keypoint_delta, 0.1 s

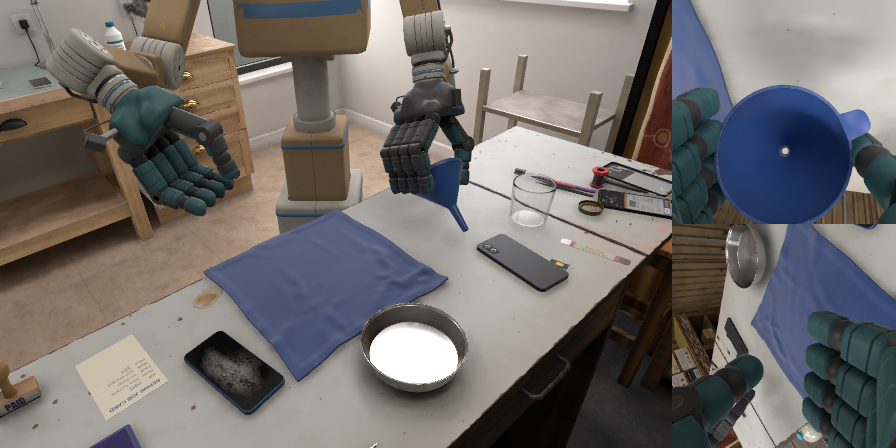R -215 343 662, 70 67 -25, -63 75 23, 36, tips 0 -32 180, 43 30 183, 14 30 183, -14 30 183, -43 30 183. L 169 435 799, 6 90 -44, 85 19 50, 103, tips 0 66 180, 43 -63 183, 14 -63 183, -14 -63 183, -43 -63 183. Camera 550, -3 55 83, 100 6 0

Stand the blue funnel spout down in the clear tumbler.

R501500500502497499496503501t500500500i500500500m500500500r500500500l500500500 L522462494461511514503500510t500494500i500503500m500503500r500503500l500503500
